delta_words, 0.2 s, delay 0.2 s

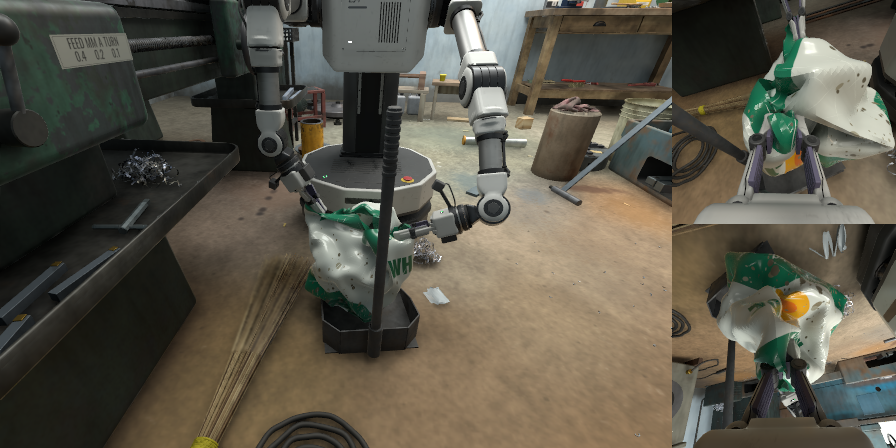R -43 433 800, 53 84 -9, 38 -14 91, 1. L 167 448 699, -89 41 18, 29 23 93, 23. Camera 733, 0 52 86, 100 0 0

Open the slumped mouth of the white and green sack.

R left 6 up 1 away 1 cw 1 tipleft 1 close 1 L right 8 near 4 tipright 1 close 9
